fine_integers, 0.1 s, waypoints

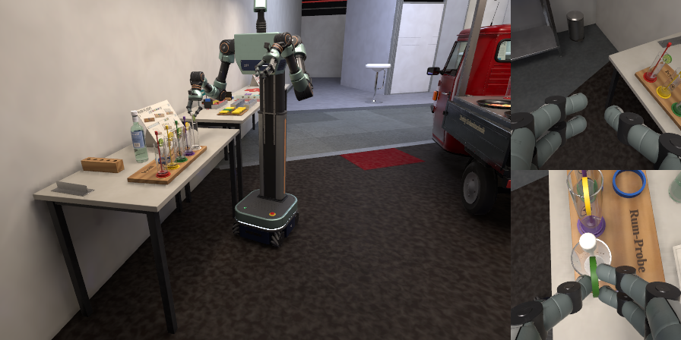R 470 -266 1039, 42 10 -90, 23 -97 0, 2, tips 0 -10 146, 12 8 147, -12 9 147. L 583 260 1297, 75 -18 -64, -23 -97 0, 16, tips 0 17 145, 12 -16 147, -12 -16 147. Base. Camera 1959 962 1430, -81 -44 -38, -47 88 -2
46982,-26577,103870,-29961,-3440,-6772,159,0,-1034,14621,1151,788,14719,-1152,882,14702,58341,25965,129729,27412,-3184,12841,1573,0,1683,14538,1151,-1598,14655,-1151,-1601,14664,0,0,0

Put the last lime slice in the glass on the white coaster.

46945,-26583,102646,-29924,-3496,-6763,0,0,-235,14321,1151,287,14519,-1152,340,14504,58354,26002,129710,27459,-3267,12826,1492,0,1630,14537,1151,-1550,14649,-1152,-1528,14659,-67,-12,0
